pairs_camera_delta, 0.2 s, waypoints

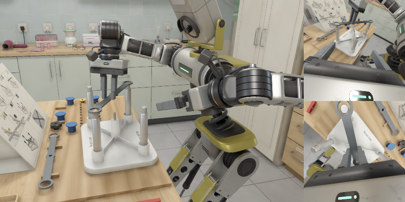R -142 -18 856, -5 97 23, -97 -10 23, 21. L 67 -1 658, -61 13 78, 75 -22 62, 110. Base. Camera 507, 2 -94 -35

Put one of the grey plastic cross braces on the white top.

R: position x=+0 y=+13 z=+5 rotation rx=-0.3 ry=-0.1 rz=+0.3 grip=-21 | L: position x=+0 y=+0 z=+0 | base forward=+0 left=+0 turn_left=+0.0
